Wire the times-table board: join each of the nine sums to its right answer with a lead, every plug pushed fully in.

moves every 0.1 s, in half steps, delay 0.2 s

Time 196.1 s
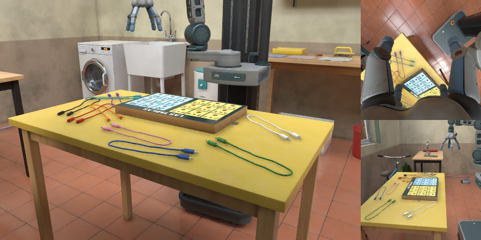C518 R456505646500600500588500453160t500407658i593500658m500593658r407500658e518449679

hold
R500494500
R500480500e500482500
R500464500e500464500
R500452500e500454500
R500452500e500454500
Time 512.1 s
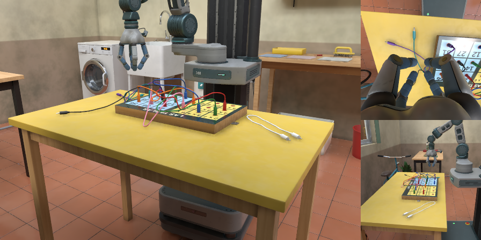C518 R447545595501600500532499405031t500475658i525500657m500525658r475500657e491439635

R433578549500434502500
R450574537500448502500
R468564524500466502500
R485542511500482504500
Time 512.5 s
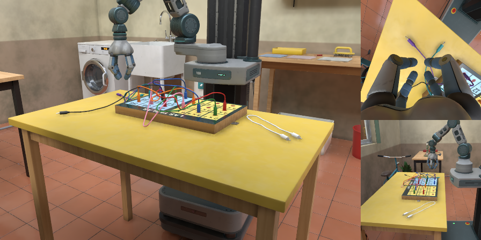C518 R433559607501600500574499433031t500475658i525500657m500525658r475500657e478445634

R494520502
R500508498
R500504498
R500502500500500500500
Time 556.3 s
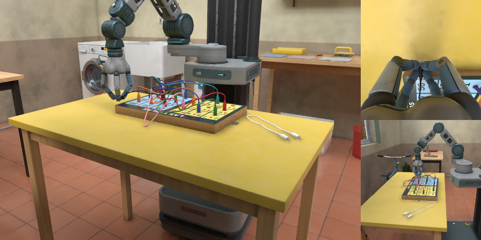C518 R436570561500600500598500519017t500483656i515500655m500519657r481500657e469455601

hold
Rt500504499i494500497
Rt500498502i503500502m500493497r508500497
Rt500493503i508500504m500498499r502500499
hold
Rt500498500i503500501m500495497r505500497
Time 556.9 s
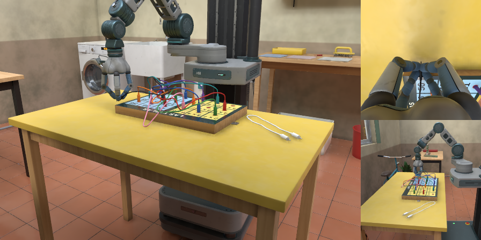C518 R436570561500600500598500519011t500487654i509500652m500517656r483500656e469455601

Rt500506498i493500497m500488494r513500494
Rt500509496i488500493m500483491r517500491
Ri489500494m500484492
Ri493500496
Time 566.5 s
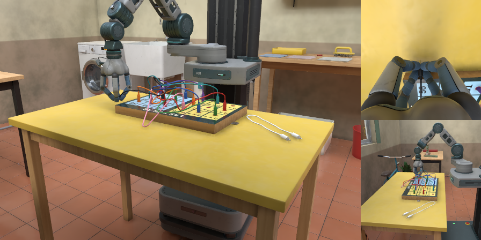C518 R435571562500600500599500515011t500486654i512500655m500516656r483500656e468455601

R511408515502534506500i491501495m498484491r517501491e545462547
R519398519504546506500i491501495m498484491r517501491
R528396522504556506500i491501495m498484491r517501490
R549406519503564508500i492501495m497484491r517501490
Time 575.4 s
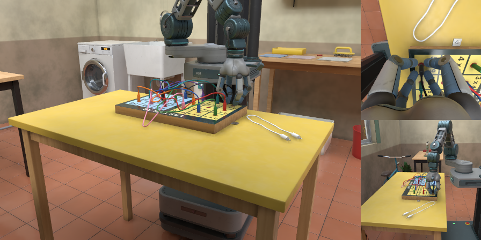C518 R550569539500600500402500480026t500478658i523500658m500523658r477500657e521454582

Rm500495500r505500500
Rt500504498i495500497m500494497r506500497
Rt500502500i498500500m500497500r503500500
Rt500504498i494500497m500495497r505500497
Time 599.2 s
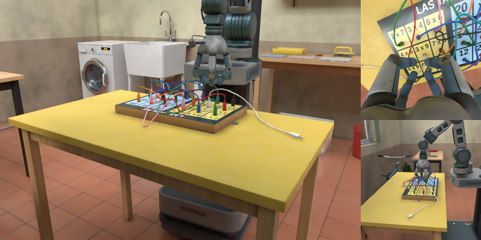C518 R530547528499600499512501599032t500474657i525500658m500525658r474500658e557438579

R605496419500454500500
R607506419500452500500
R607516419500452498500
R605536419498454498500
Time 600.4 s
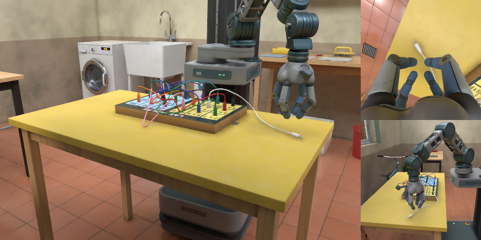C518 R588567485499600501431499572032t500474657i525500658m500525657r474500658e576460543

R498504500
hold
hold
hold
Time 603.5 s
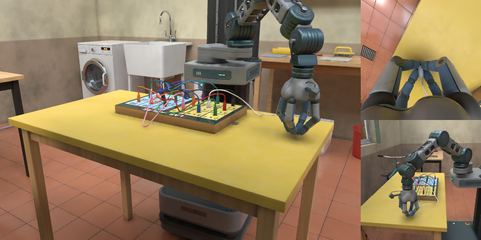C518 R588576475500600500430500571017t500482656i514500655m500519656r482500657e576471534

R500494500
hold
hold
R498498500t500507497i491500496m499488495r514500493
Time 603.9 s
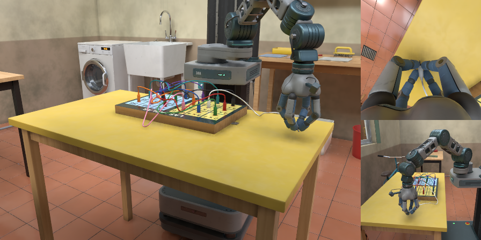C518 R588573475500600500430500571018t500482656i514500655m500519656r482500656e575470535

R498496500t500513493i482500489m499479488r523500486
Rt500516491i477500485m499474485r528500482
Rm499474484
Rm499475485
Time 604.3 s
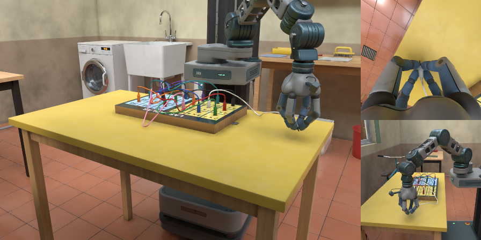C518 R588573475500600500430500571016t500483655i513500655m500518656r483500656e575470535

Rm499475485r528500482
Rm499475485
Rm499475485
hold
Rt500513493i481500488m499478487r525500485
Rt500510495i485499492m499482490r521499488
R500498500t500508496i488499493m499485492r518499490
Rt500507496i490499494m499487493r516499491
Rt500506497i492499495m498488494r515499492
Rt500505498i493499496m498489495r514499493
Rm498490495r513499493
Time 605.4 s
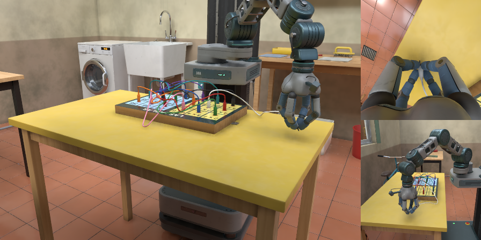C518 R588572475500600500430500571016t500483655i513500655m500518656r483500656e575469535

R500500500t500507497i490499495m498487493r517499491
R500504500t500515492i480499488m498476486r527499483
R500510500t500519489i473499482m498470480r533499477
R500520500i474499482m498470480
R500528500t500514492i480499487m499477486r526499483
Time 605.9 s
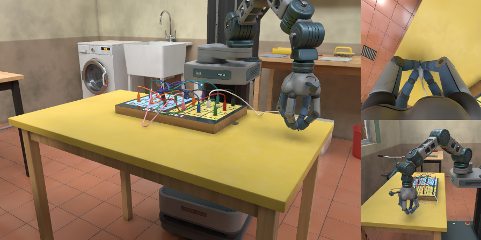C518 R588573475500600500430500571016t500484655i513500655m500518656r483500656e575470535

R500526500t500497501i498500499m499493496r509500495
R502516500t500492504i507500503m500503501r499500500
Rt500491503i509500503m500505500r497500500
R500508500t500490503i510500503m500506501r495500500
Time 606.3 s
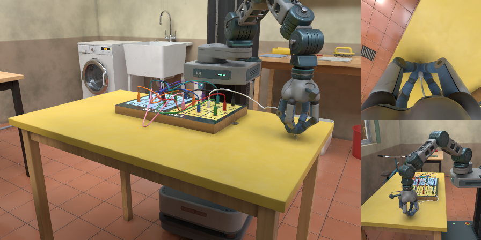C518 R588577474500600500430500571008t500490652i508500651m500517655r483500656e576472533

Rt500487502i516500503m500510501r491500500
R498498500t500491502i513500503m500509502r491500501
R500490502m500505501r494500501
R501478508t500498501
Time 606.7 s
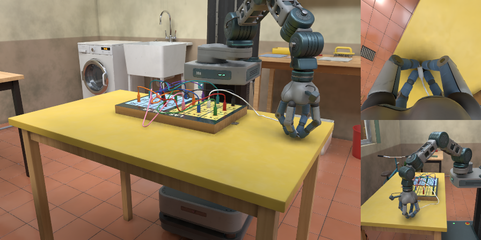C518 R588579475500600500430500571027t500478656i519500655m500524656r477500656e576473533

R500462528
R499452546t500502500i498500500m500497500r503500500
R501464544t500507497i488500495m500488495r512500495
R500482530t500502500i498500500m500497500r502500500
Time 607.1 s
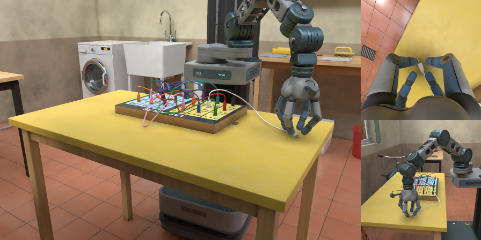C518 R588574477500600500430500571038t500472657i528500657m500529657r472500657e576469536

R499496516t500509496i486500494m500486494r514500494
R501496510t500497501i504500502m500504502r496500502
R500498506t500507497i489500495m500489495r512500495
Rt500495503i508500504m500507504r492500504
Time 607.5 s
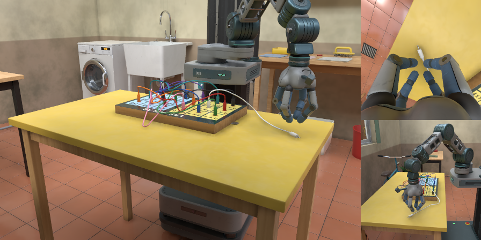C518 R588569484500600500430500571026t500477656i521500655m500521655r479500655e576462541

Rm500506503
Rr491500504
hold
hold
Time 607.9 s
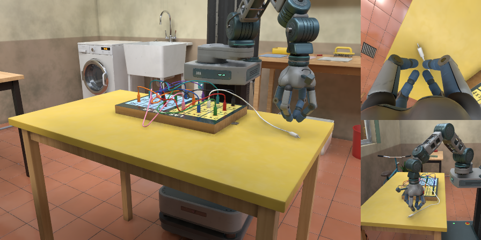C518 R588569485500600500430500571025t500477657i521500656m500521656r479500656e576462542

R500502494500504500500
R499506484500510500500
R496512470500516500500
R495518460500520500500
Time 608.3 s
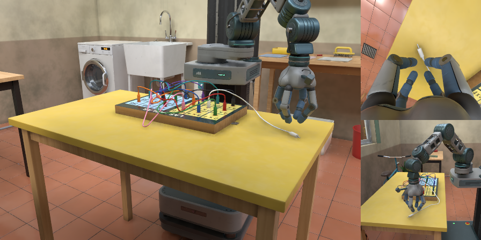C518 R588569484500600500431500573032t500475657i525500658m500525657r475500658e576462541

R494526464500518500500
R496530476500512498500
R499524490
R500518498
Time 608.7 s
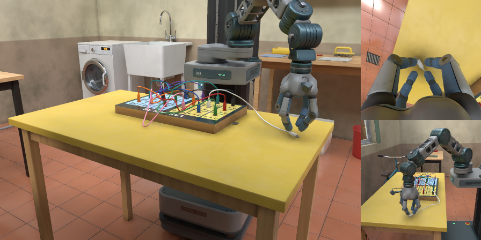C518 R587574477500600501441499581032t500475658i525500658m500525657r475500658e575468536

R500514500
R500512500
R498510500
R500508500t500505500i495500500m500495500r505500500
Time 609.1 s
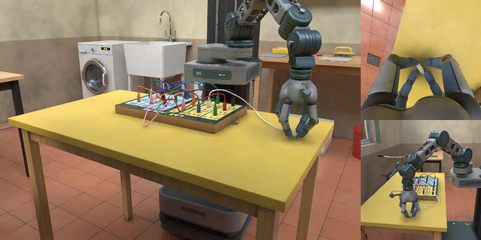C518 R587578476501600500442500581032t500475658i525500658m500525657r475500658e575471534

hold
Rt500505500i495500500m500495500r505500500
Rt500505500i495500500m500499500
R498500502t500502499i497500499m500496499r504500499
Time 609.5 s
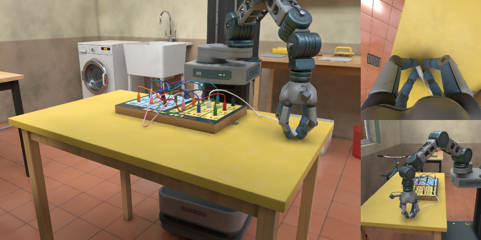C518 R587579476501600500442500581025t500478658i522500658m500522658r478500658e575472533

R498498502t500506497i491500496m500489495r511500495
R498496500t500510494i486500492m500483491r517500491
R500492498t500510495i485500492m500482491r518500491
R500486500i490500494m500483491
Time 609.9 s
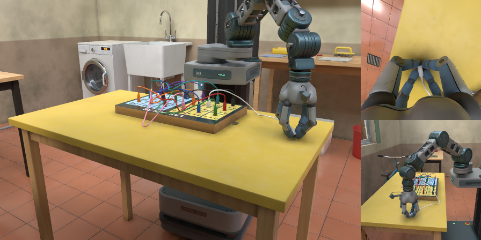C518 R587579476501600500442500581018t500482656i515500656m500520657r482500657e575472533

R500484500t500502499i495500497m500483491r516500491
R500482500t500502499i494500497m500485492r515500492
R500480500
R500480500
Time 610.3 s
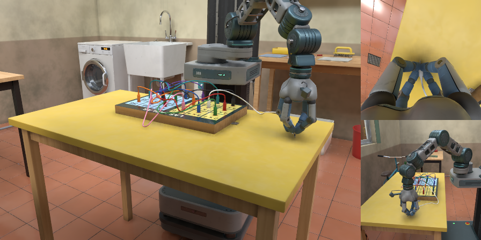C518 R587576476501600500442500581011t500488653i509500652m500518656r483500656e575471534

R500486500
hold
hold
hold
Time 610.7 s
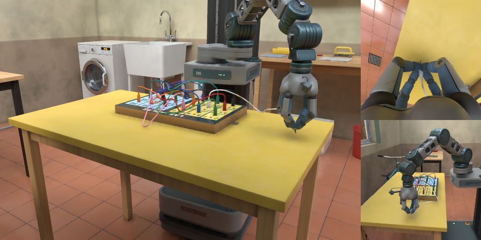C518 R587573476501600500442500581011t500488653i509500652m500518656r483500656e575469535

hold
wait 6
R500496500500500502500
R498490502
R492474507
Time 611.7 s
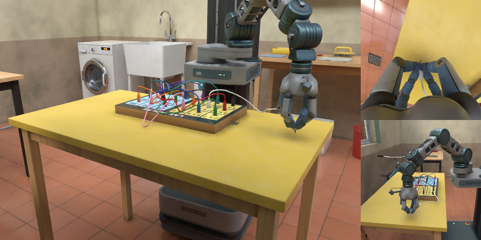C518 R587573476500600500442500581011t500488653i509500652m500518656r483500656e575469535

R481458513500504500500
R466442526500510498500e483454539
R451432539500516494500e473444552
R441428548500522494500
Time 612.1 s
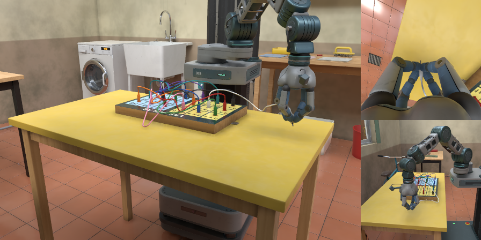C518 R585566478500600500443500582011t500488653i509500652m500518656r483500656e574465538

R433428553500526494500
R430434557501530492500
R426440563503532490500
R424448567503534490500
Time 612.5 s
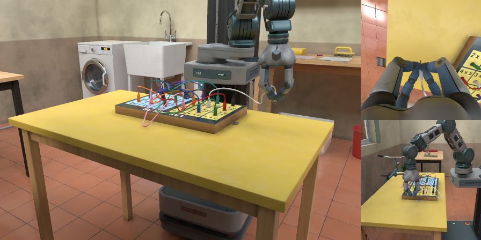C518 R572552488505600498458504591011t500488653i509500652m500518656r483500656e568452550

R423454569503536490500
R423460573503538490500
R423466577505538488500
R423474581507540487500
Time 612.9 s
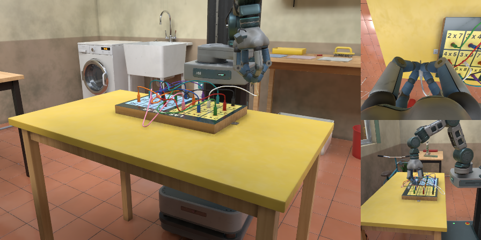C518 R556541502512599497483505598011t500488653i509500652m500518656r483500656e560443565

R421478582507540487500
R421482583507540485500
R422486585507540485500e490498529
R424490585509540485500
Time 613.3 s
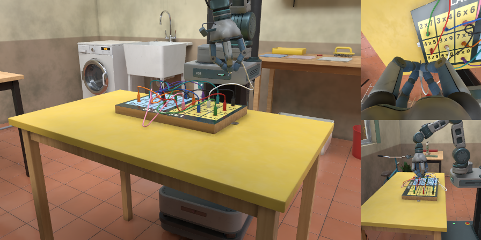C518 R538535521521598495516502599011t500488653i509500652m500518656r483500656e555438580

R428492587511540487500
R424496585511538487500
R424502587511538487500
R428506589511536487500
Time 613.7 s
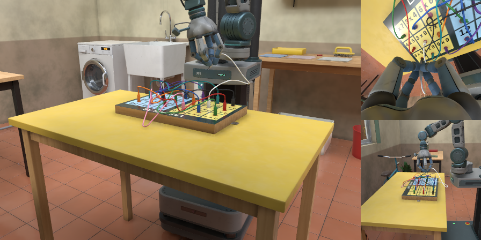C518 R523533539529595494543493590011t500488653i509500652m500518656r483500656e552437583

R428508587511534487500
R428510587513532487500
R428512589513530487500
R430510589511526489500
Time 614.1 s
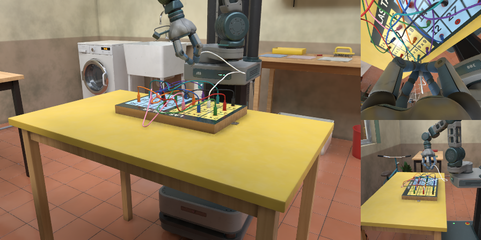C518 R510534556535593492561483577011t500488653i509500652m500518656r483500656e545437582

R432516585511524491500
R446548566510522493500
R465582542510518493500e418528510
R480598523
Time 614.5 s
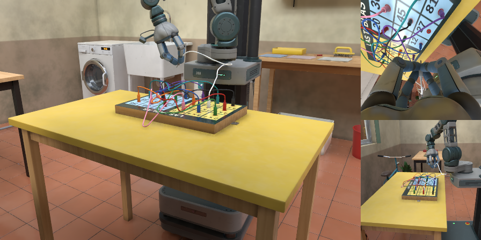C518 R496537573541591491574473562011t500488653i509500652m500518656r483500656e531438582

R491598511504502500500
R494582504
R496562502m500485492
R500536500t500504499m500484492r516500492
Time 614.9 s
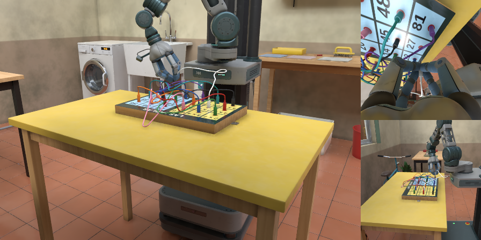C518 R492557578544590491576468556011t500488653i509500652m500518656r483500656e514445584

R500516500
Rt500504498i493500496
R500502500t500504498m500483492r517500491
Ri492500496
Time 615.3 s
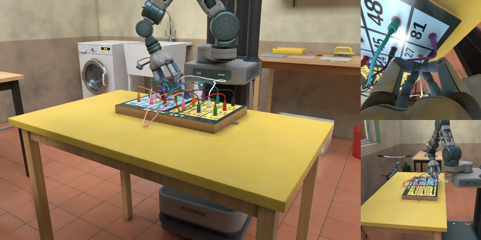C518 R492564578543590492576469557010t500488654i509500652m500518656r482500657e508448584

hold
Rm500483491
hold
hold
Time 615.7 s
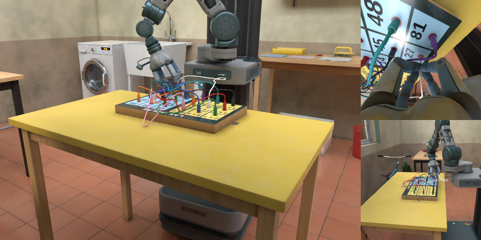C518 R492564578543590492576469557010t500488654i509500652m500518657r482500657e508448584

hold
hold
hold
hold
